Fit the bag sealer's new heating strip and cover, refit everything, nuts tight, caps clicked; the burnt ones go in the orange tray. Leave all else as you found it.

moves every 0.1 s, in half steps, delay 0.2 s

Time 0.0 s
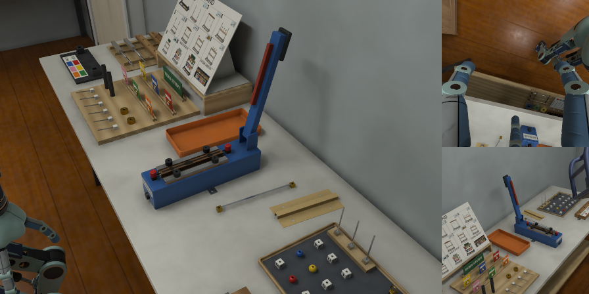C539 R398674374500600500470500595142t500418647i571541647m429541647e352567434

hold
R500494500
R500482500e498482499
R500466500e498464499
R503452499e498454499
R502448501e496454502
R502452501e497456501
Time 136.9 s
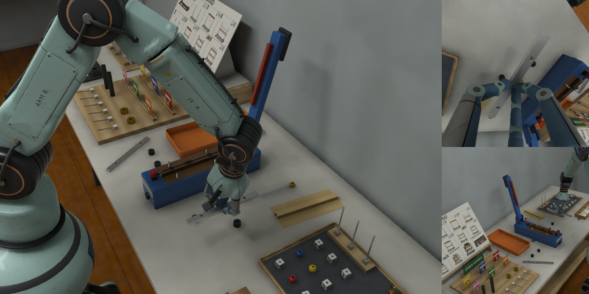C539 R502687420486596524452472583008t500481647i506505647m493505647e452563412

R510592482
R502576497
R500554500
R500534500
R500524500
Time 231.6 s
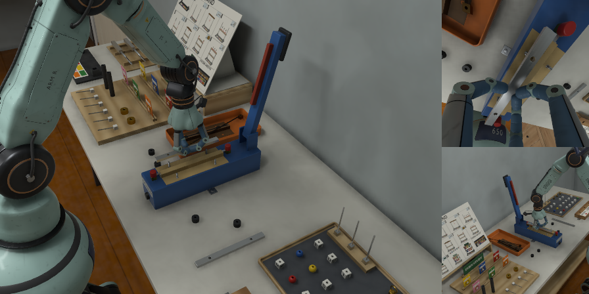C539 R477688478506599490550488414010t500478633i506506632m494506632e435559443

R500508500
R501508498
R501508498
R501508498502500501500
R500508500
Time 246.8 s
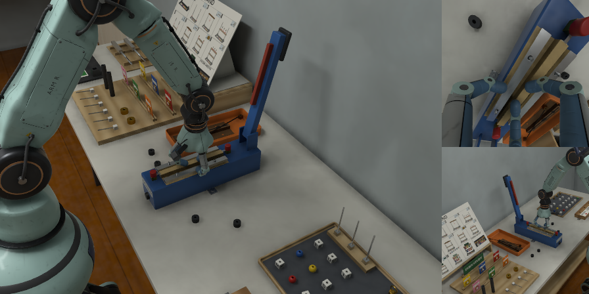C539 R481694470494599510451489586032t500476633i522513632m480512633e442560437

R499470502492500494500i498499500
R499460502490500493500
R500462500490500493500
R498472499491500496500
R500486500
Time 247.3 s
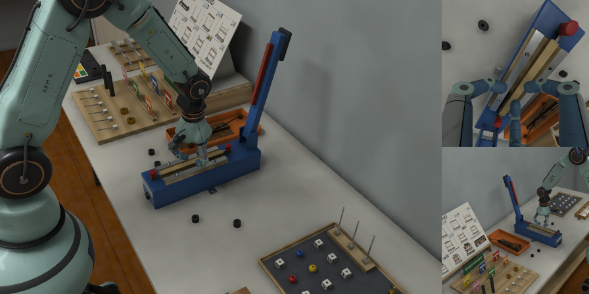C539 R481686470499600503450497587031t500476633i521512633m480512633e436557435

hold
hold
R500498500
Rt500497504i503502503m497502503
R500500500t500483511i516509512m484509512
Rt500462516i534520516m465520516
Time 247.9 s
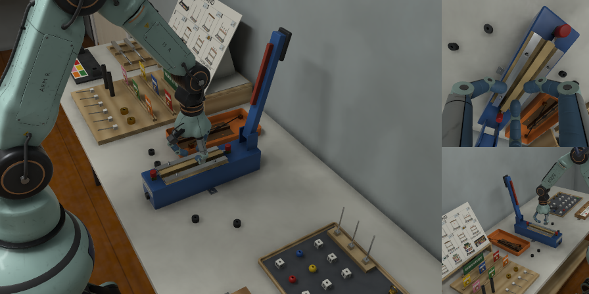C539 R481684470500600501450499587031t500476633i520512633m480512633e434556435

Rt500449510i543525510m457525510
Ri536521502m464521502
Rt500477497
Rt500491498
hold
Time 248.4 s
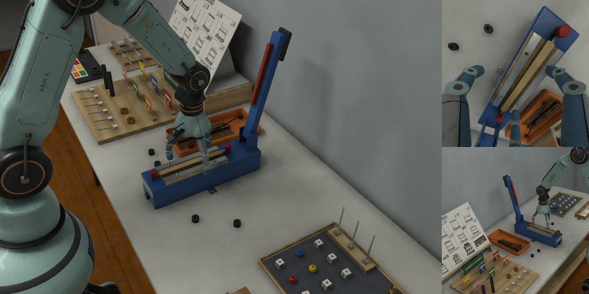C539 R481684470500600501450499587137t500424648i566538648m434538648e434556435

Rt500501500i499499499m501499499
R499486502t500515500i490494500m510494500
R499470502t500513500
R490466508500496500500t500511500i490495500m510495500
R479472520500492500500t500506499i491495499m509495499
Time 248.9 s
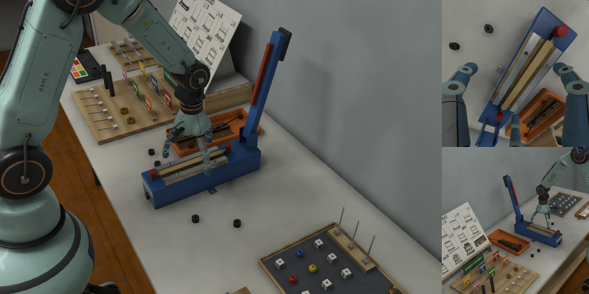C539 R481682470500600501450499587132t500427647i565537647m436537647e434556435

R471484528500490500500i491495500m509495500
R470492533500488500500t500505500i490494500m509494500
R468494532500486500500t500506500i490494500m510494500
R468494532500486500500t500508500i490494500m510494500
R467496533500486500500t500508500i490494500m510494500
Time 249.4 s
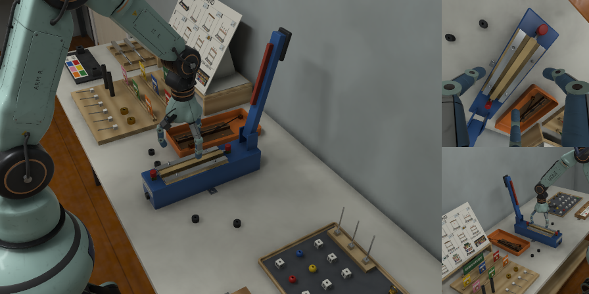C539 R474677477500600501442500581101t500438647i549528647m451528647e428553434

R467498533500486500500t500508500i490494500m510494500
R468500532500486500500t500508500i490494500m510494500
R467500533499484502500t500508500i490494500m511494500
R468500532501484503500t500510500i489494500m511494500
R468500532502484501500t500512500i489494500m511494500
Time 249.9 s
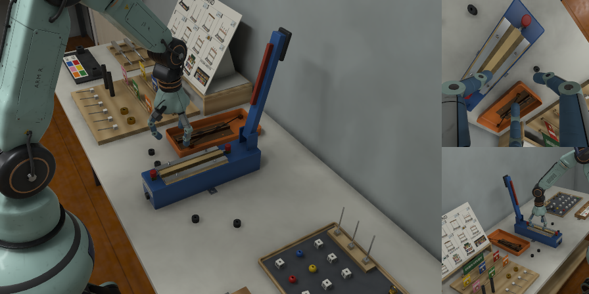C539 R465676486500600500431500573070t500451646i534520647m465520647e425553437

R468500532500484500500t500512500i489494500m511494500
R468502532500484500500t500512500i495497500m505497500
R470506530500484500500t500512500i495497500m505497500
R471508531500484500500t500512500i497498500
R472510530502484501500t500501500i495497499m505497499
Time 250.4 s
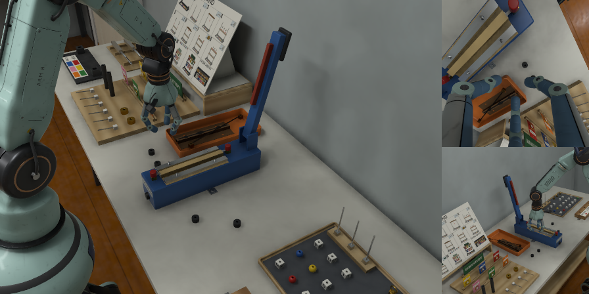C539 R457677495500600500421500561040t500468647i522513647m478513647e424554441

R472512530502482501500t500501500i498499500m502499500
R472518527500482500500t500502500i497498499m503498499
R472522527500484500500t500508498i494496497m506496497
R475526526500484500500t500504500i501500500m499500500
R477532523500484500500
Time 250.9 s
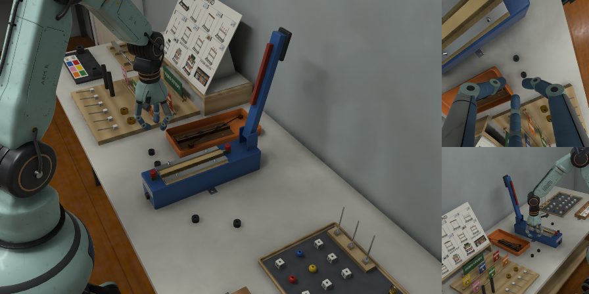C539 R449681503500600500412500548027t500476646i517510646m483510646e423556447

R481536521502486501500
R483538518502486501500
R487540515501486498500
R489542512500486500500
R492544509500488500500
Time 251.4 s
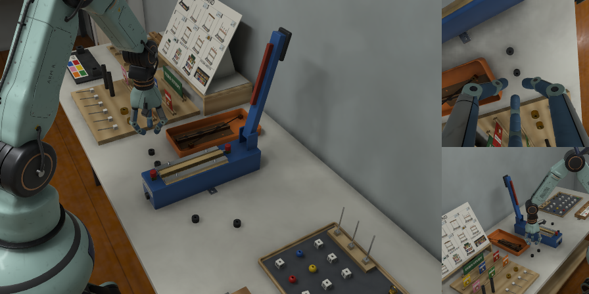C539 R444691508500600500406500535029t500477647i519511646m481511647e425561455

R495546507500488500500
R498542503500490500500
R499538502500492500500
R498526499
hold
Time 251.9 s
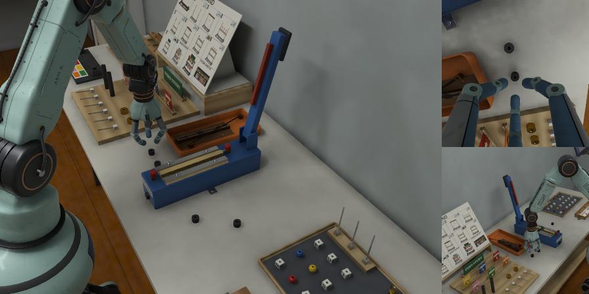C539 R443702510500600500403500526029t500477647i519511646m481511647e427567463

hold
R501510498
R501522498
R503528499
R503528499
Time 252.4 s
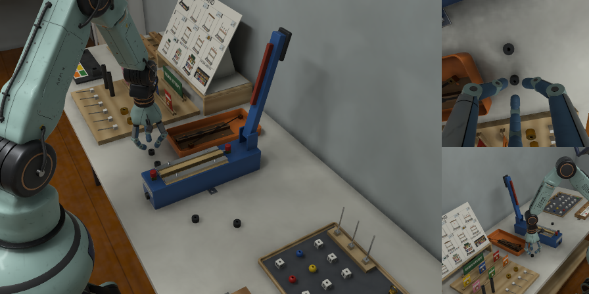C539 R443706509500600500403500525029t500477647i519511646m481511647e428569465

R501528498
R500522500
R500512500
R500504500
hold
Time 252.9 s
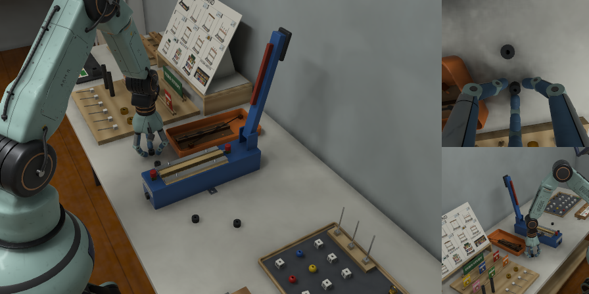C539 R443712509500600500403500525029t500477647i519511646m481511647e430573468

Rt500505500i496498500m504498500
hold
Rt500505500i496498500m505498500
Rt500505500i496498500m505498500
Rt500505500i496498500m504498500
Rt500502499i498499499m502499499
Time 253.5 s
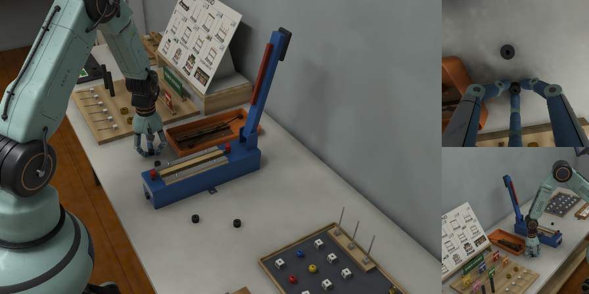C539 R443712509500600500403500525020t500482647i516509647m485509647e430573468

Rt500504498i494497497m506496497
Rt500507496i490494494m510494494
hold
hold
R500482500
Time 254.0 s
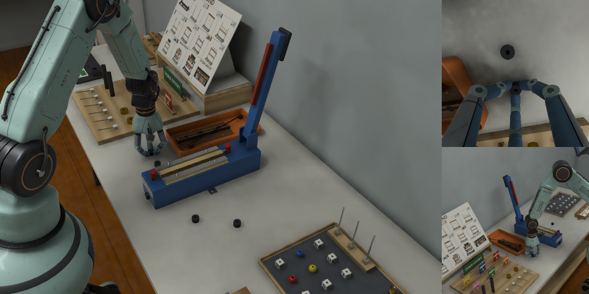C539 R443712509500600500403500525015t500485646i514508646m487508646e430573468

R501462498500498500500t500507497i490495495m510495495
R502442497500492500500
R508428496500484500500t500508496
R521416490500474500500i489494494m510494494
R539408483500466500500m511494494
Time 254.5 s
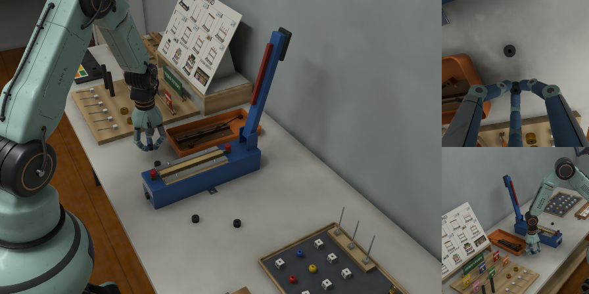C539 R443704509500600500403500523014t500485646i514508646m487508646e428568464

R561420471500460500500t500509496i488493493m512493493
R579440462500456500500
R590466457500456500500
R595484456500456500500
R599496454498458499500
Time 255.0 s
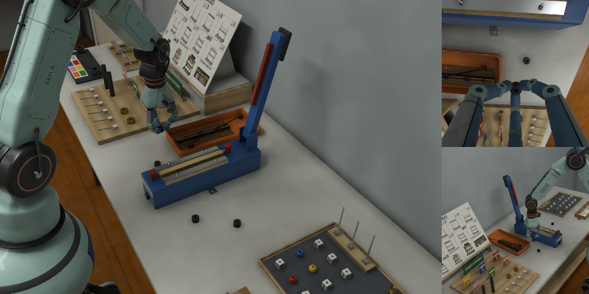C539 R458683502500600501401500487014t500485646i513507646m487507646e428558447

R598504456498460499500
R590510460499466497500
R577516466499474497500
R549520478500484500500
R522524489500492500500
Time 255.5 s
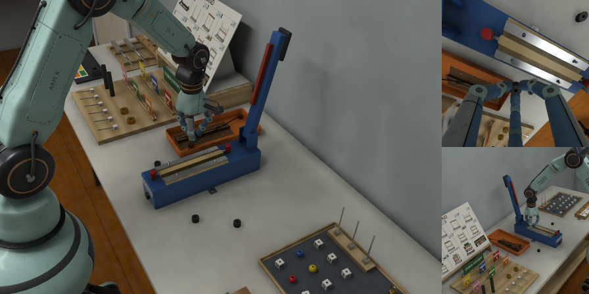C539 R484683490500600501412500453014t500485646i513507646m487507646e439562444

R508522496
R500522500
R499522502
R500518500
R500510500
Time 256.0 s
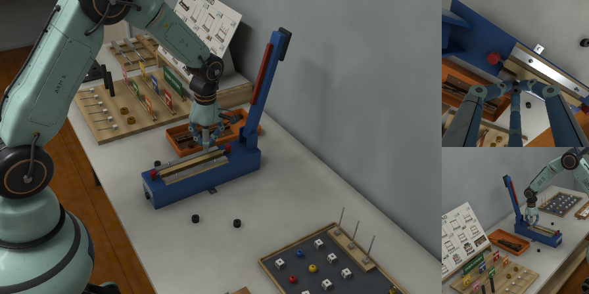C539 R489689487500600501414500448014t500485646i513507646m487507646e443565446

R500504500
hold
hold
R500500500500524500500t500514493i482490490m519491489
R500500500500550500500t500517491i479488487m522489486
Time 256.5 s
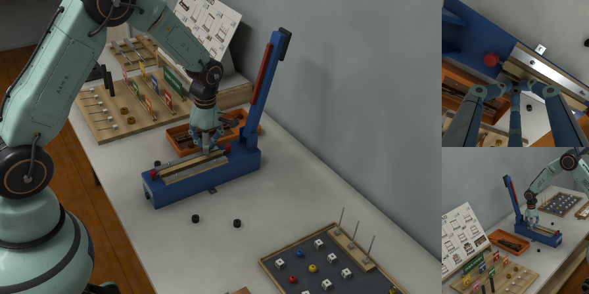C539 R489691487500600501414500449014t500485646i513507645m487507646e443566446

R500500500500580500500t500517490i479488486
R500500500500600500500i478488486
R500500500499610502500m521487486
R500500500499612502500
R500500500500614500500t500516491i476491486m519485486
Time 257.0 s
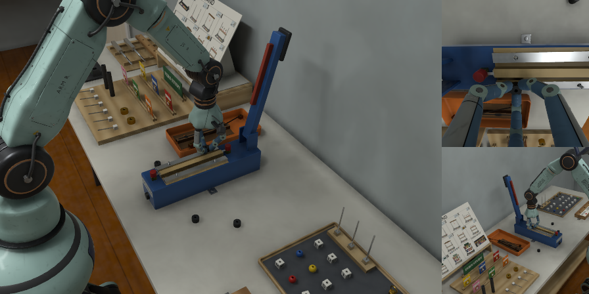C539 R489691487500600500402500521013t500486645i514505645m489510645e443566446

R498500499500614500500
R500500500500612500500
R499500502500612500500i476493486m519484486
R499500502502612501500
R500500500502614501500
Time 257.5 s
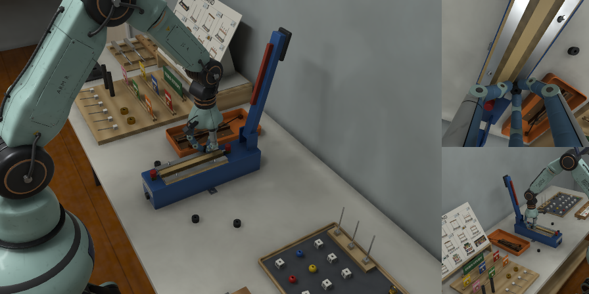C539 R489691487501600500470500595013t500486645i514505645m489509645e443566446

R502500501500612500500
R501500503499612502500
R502500501502612501500
R502500501500612500500i476494486
R502500501500614500500
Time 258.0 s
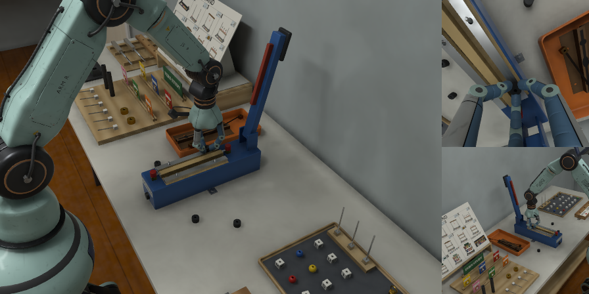C539 R488691487500600500568500574013t500486645i514505645m488508646e443566446

R502500501500614500500
R502500501502612501500
R502500501502614501500
R503500499500614500500
R503500499500612500500
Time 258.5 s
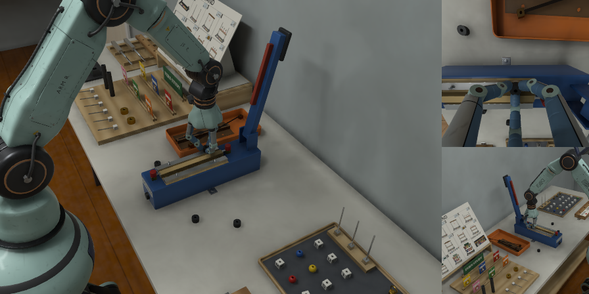C539 R488691487500600500598500478013t500486645i512509645m486505646e443566446

R501500498500614500500i480488486m523490485
R501500498500614500500
R500500500500612500500i481487487m524492485
R500500500500614500500
R500500500500614500500
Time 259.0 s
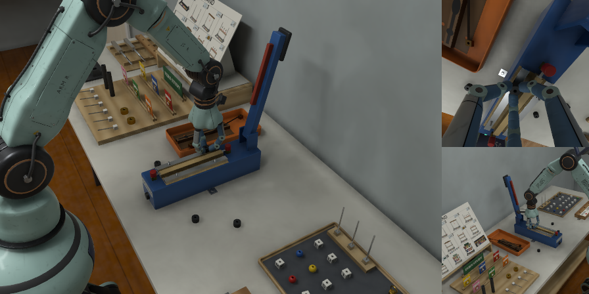C539 R489691488500600500530500405013t500486645i511509645m486504646e443566447

R500500500500610500500
R500500500500588500500
R500500500500564500500t500512494i485490491m519493490
R500500500500536500500t500504498i495496497m507498497
Rt500499500i501501500m499500500
